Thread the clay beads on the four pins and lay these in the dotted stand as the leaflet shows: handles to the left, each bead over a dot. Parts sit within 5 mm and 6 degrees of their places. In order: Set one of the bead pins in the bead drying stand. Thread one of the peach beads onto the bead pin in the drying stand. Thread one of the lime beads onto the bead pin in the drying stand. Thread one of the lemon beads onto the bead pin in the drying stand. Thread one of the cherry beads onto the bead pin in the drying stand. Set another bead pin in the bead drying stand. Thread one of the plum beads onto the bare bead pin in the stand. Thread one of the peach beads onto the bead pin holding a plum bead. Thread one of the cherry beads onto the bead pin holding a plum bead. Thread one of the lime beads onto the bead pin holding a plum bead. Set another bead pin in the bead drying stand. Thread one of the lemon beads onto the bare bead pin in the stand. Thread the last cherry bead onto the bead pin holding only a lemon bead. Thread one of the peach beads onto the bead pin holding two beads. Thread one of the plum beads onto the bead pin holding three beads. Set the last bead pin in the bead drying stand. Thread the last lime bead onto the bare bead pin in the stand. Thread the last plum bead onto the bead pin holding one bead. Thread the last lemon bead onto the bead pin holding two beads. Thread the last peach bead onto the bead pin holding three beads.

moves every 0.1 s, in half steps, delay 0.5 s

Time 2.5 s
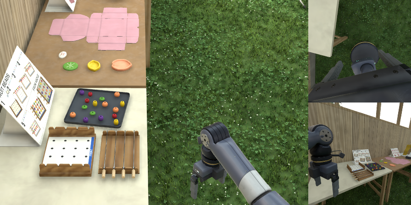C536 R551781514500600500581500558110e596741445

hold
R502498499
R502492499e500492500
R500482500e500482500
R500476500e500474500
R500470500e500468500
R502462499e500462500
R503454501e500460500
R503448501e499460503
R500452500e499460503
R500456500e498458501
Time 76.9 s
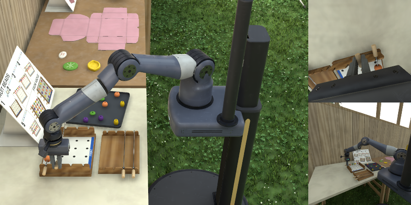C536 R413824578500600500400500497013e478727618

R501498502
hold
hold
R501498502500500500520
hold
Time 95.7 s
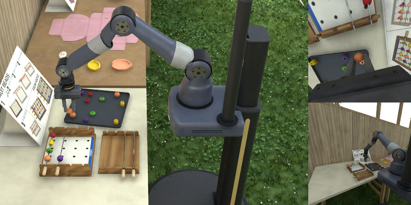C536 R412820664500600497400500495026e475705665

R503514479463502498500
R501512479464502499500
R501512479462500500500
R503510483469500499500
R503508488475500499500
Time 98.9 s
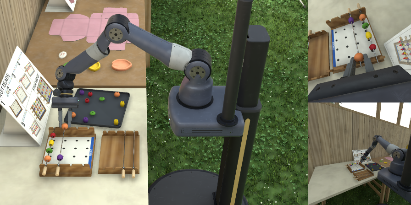C536 R411823637502576436400500497026e469718670

R505498422
R504498434
R503498450
R502498472
hold
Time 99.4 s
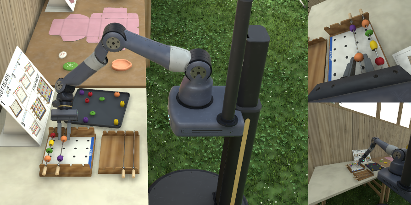C536 R411829623503571430400500496026e467724664

hold
R501498502
R501498502500500500515
R503498501500500500508
hold
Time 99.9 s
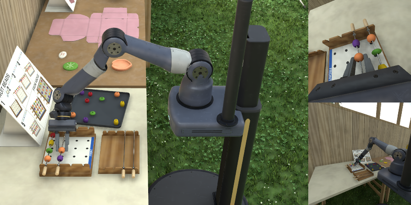C536 R412829607503571430400500497026e467724654

hold
R501494502
R501474502503500501500
R502450504507500501500
R505436520516500501500
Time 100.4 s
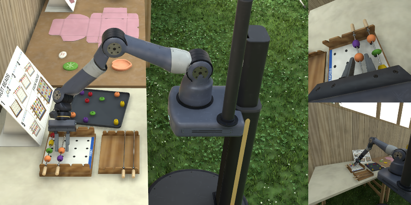C536 R412829607503571430400500497034e467724654

R506436541523500502500
R510458562529500501500
R511482579535500499500
R512496585536500501500
R512498585536498501500
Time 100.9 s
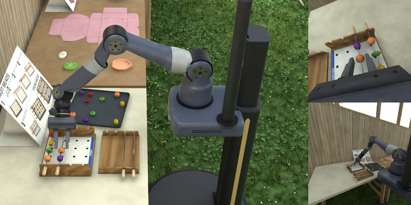C536 R412823607502573431400500497034e469719654

R514496586536498501500
R514498586537500502500
R514498586537500502500
R514498584538498500500
R512498585538498500500
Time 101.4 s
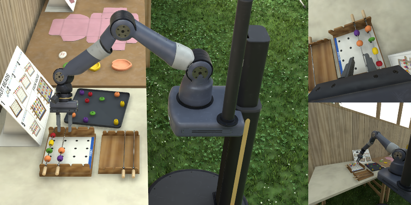C536 R414814624501589454400500497034e476704657

R511498583537500502500
R514498584537500502500
R514500586538500500500
R514500584538500500500
R513500583536498501500
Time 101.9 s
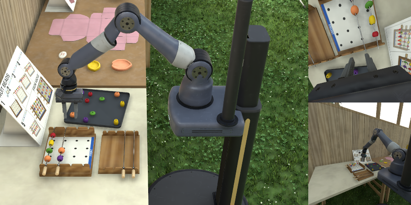C536 R417814648500599487400500496034e480698659

R513502583537498502500
R515508582537500502500
R513516583536500501500
R514524584538500500500
R514536586538500500500
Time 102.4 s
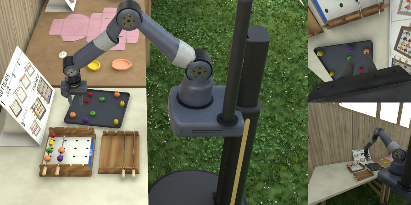C536 R420813671499598521400500496034e482696661

R515542583536500501500
R513538569529500501500
R510530548521498501500
R506516526512498501500
hold
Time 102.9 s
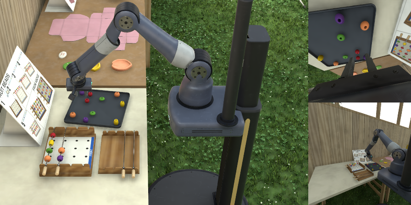C536 R423816693497585552400500495034e478701663

R503500501
hold
hold
hold
R503516501500502500497
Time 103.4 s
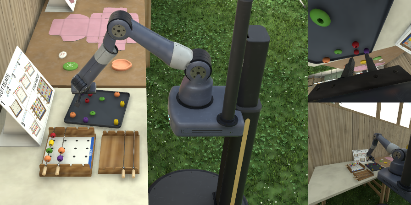C536 R425825709496571570400500494034e472711666

R503532501
R503538501
R503536501
R503530501
R502522499
R500510500
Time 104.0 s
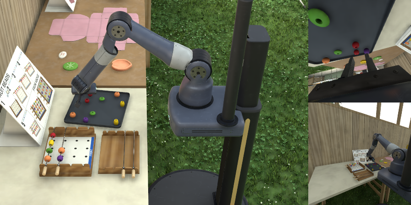C536 R425826709496571571400500495031e471712666

hold
hold
R503498501500500500469
hold
hold
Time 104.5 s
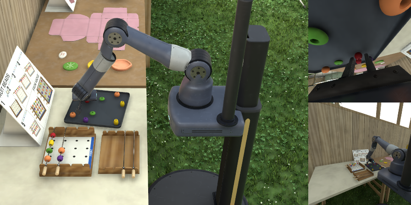C536 R425836709497571571400500495031e468720667

hold
R502494499
R500474500494500501500
R500448500487500500500
R500428496479500499500
R495424480475500499500
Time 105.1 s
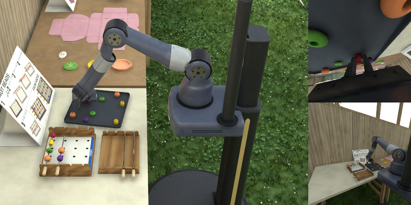C536 R425836709497571571400500495022e468720667

R485446450471500499500
R474474422469500499500
R470492408469500499500
R468496405469502499500
R467500403468502498500
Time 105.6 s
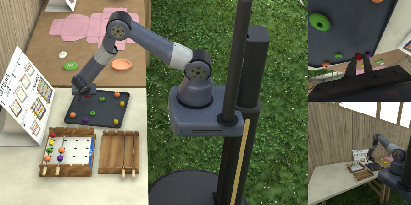C536 R425826709497577564400500495022e473710669

R470502406466500498500
R474504417464500499500
R482506433464500499500
R488508448464500499500
R494510461464502499500
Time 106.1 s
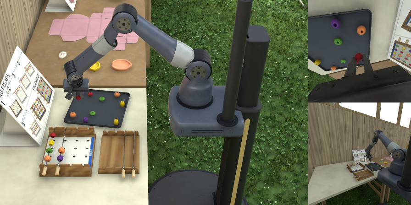C536 R418819688498592540400499495022e477702664

R496512469462502498500
R499512474462500498500
R500512476462500498500
R500512478464502499500
R501512479464502499500
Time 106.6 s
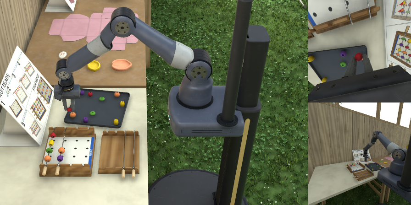C536 R411820667499600508400500495022e475705663

R501514479463500498500
R501512479464500499500
R501512479464502499500
R502510481464502499500
R502512481464500499500
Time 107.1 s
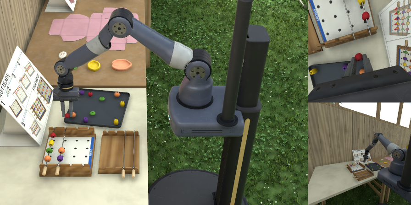C536 R410823659501596474400500496022e473710670

R501508484469500499500
R502506490478500500500
R504502494488500499500
hold
hold
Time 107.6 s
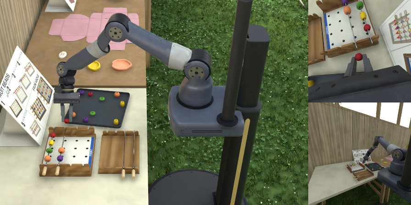C536 R410827653502582443400500497022e469720677

hold
R503498496
R503498492
R502498486
R503498483
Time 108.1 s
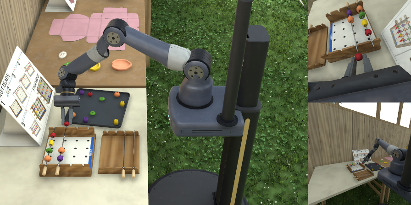C536 R410829650503571429400500497022e468727680

R502498481
R503496483
R502490490503500501500
R503480496507500501500
R502472499512500501500
R503468496512500501500
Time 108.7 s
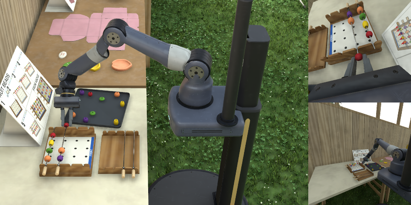C536 R411829647503571429400500497022e467726679

R504476489509500500500
R502484481506500499500
R501494473
R502502468
R502516468494500501500
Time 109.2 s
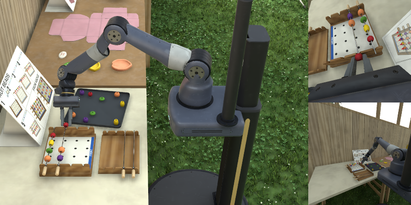C536 R411825645502574433400500497022e469721676

R503528465489500501500
R503530461487500500500
R503524454487500500500
R503514450
R502504448
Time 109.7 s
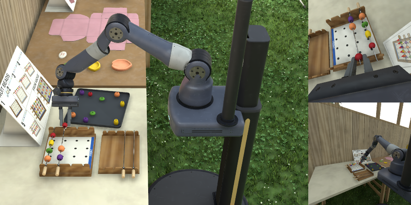C536 R411822639502578437400500497022e470716671

R504498456
R502498468
R501498484498502501500
R502498495
hold
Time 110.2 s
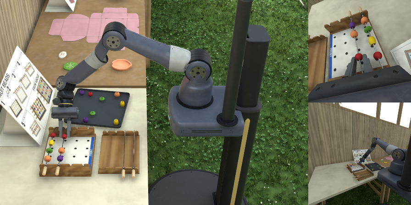C536 R411829627503571430400500497022e467724667

hold
R503498501500500500514
hold
hold
hold
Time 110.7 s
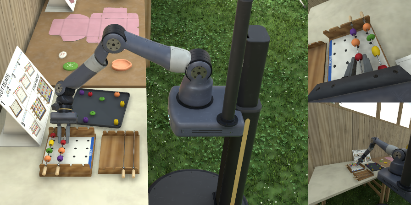C536 R412829620502571429400500497022e467723662

R501494502
R501472502504500500500
R502446504512498501500
R508434516523498502500
R514440533531500501500
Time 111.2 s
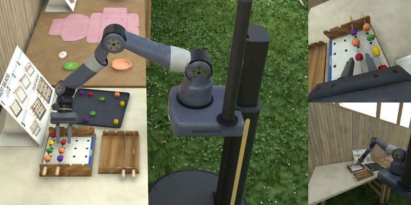C536 R412829620502571429400500497036e467723662

R518460547536500501500
R521484554538498500500
R520494557538498502500
R521496559538500502500
R524498559538500502500
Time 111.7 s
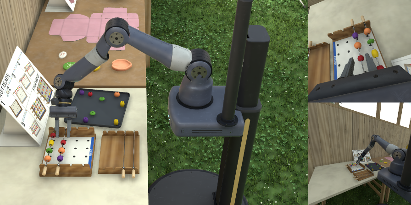C536 R412819621502577436400500497036e471713661

R522500560538500502500
R521498559538500502500
R523498558538498502500
R523500558540498501500
R521500559540500501500
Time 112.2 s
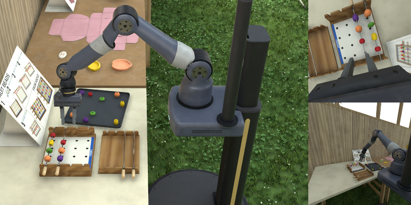C536 R417814636501594466400499497036e479700659

R521502559538500502500
R523506558538500500500
R523510558540500501500
R523514558540500501500
R523518558538498502500
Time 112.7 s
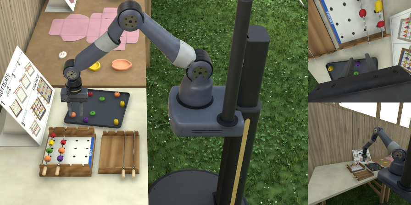C536 R422814652499600502400499496036e483695656

R524524559538498500500
R526530559540500501500
R522532556538500502500
R521528548531500501500
R517522536522500500500
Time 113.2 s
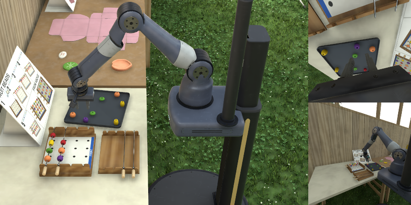C536 R428816667498593538400499496036e483696653

R509512520513500500500
hold
hold
hold
hold
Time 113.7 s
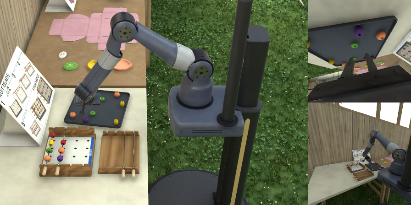C536 R433823682497575566400500495036e476705651

R504516503
R506534504
R504540503
R501536502
R502532499
R502522499
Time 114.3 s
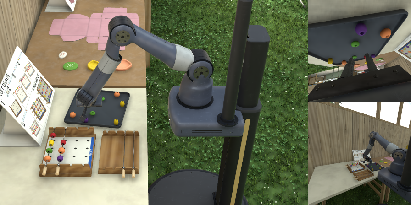C536 R434825685496571571400500495036e475708650

R503512501
hold
hold
hold
R500498500500500500465
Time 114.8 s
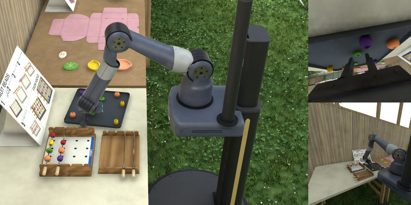C536 R435835685497571571400500495036e471716650

hold
R503498501
hold
R501484502496500500500
R501460502487500500500
R500438500478500500500
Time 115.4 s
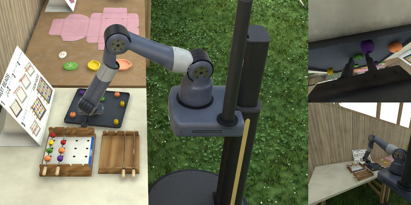C536 R435836685497571571400500495031e470717650

R493424494471500500500
R480434481467502500500
R460458462464502499500
R441478446463500498500
R433488439463500498500
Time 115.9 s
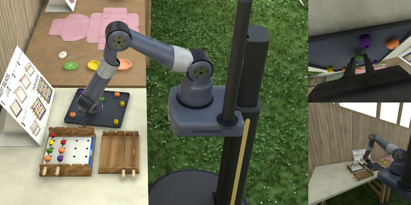C536 R434832685497574567400500495026e472712651

R439496441462500500500
R448500447462500500500
R461502456462500500500
R475508466462500498500
R485512474462502498500
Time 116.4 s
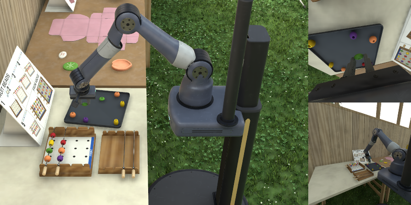C536 R426818677498591541400500495026e480699657

R491512477462502498500
R495514480462500500500
R496514482462500500500
R498514481463502498500
R499514483463502498500
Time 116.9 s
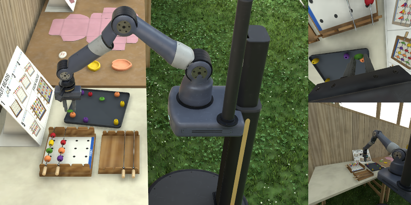C536 R413819663499600507400500495026e477703661

R500516482462500500500
R503514483462500500500
R503516483462500498500
R501516484462500498500
R502514486466502498500
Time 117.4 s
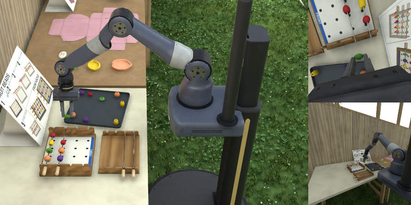C536 R410823657501596472400500497026e473709669

R503508488473502499500
R503504492482500500500
R503502496
hold
hold
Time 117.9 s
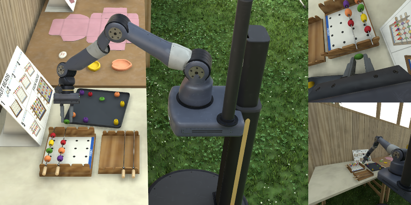C536 R410827652502580440400500496026e469721678

R502498495
R502496490
R502496486
R503498483
R504498480
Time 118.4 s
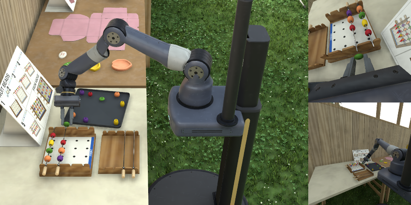C536 R410829650502571429400500497026e468726680

R503498483
R502490490504500500500
R501478497507500501500
R502472499510500502500
R503470496511500499500
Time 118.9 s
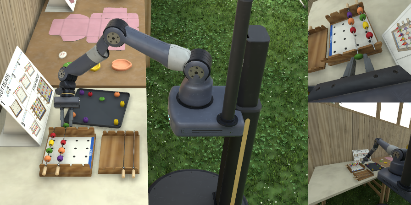C536 R411828647502571429400500497026e467726679

R503474488511500499500
R502482481507500501500
R503494474
R502504468
R502516466493500499500
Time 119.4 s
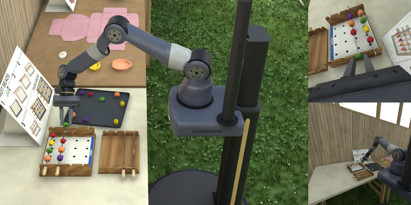C536 R411824645502575434400500497026e469720676

R502526468488500499500
R501528475487500500500
R502522481489500501500
R502512490494500501500
R502504495496500500500
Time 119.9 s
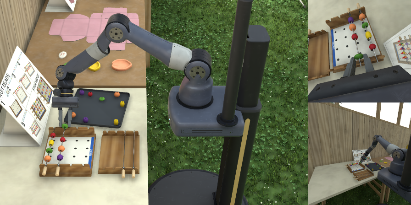C536 R411822638502577437400500497026e470716671

R501500497
hold
hold
R503498501501500502514
R503498501501500502508
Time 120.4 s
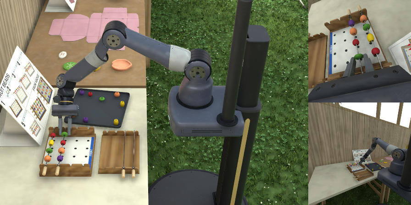C536 R411828632502571430400500497026e467723670

R502498499500500500500
hold
R503486501
R503460501
R513444494506500499500
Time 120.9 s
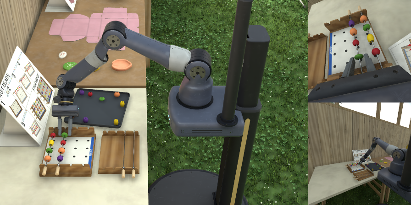C536 R411828632502571430400500497035e467724670

R534444477513500500500
R554456461521500501500
R569480449525500501500
R577496443527500501500
R581500442529500500500
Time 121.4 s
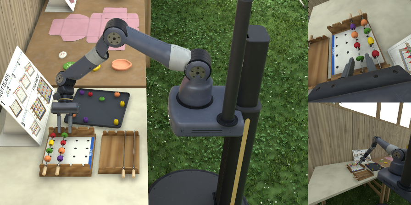C536 R411823632502571430400500497034e468721669

R580500444529500500500
R580500444527500501500
R579500442527500501500
R579500442527498501500
R578500445527498501500
